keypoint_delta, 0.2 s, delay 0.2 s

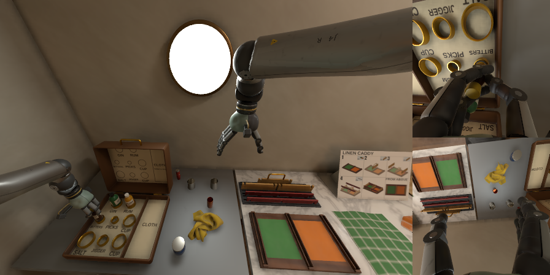R 123 308 401, 0 100 0, -100 0 6, 126, tips 0 -75 145, 23 74 147, 0 74 147, -23 74 147. L -575 702 384, 14 99 -2, -97 14 21, 23, tips 0 15 143, 23 12 139, 0 -26 148, -23 12 139. Base. Head 3 33. Camera 787, 0 54 84, 100 0 0

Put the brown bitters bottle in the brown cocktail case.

R500500500 L501510500514498497485502503t500481491i500500500m500536485r500499500 B500500500
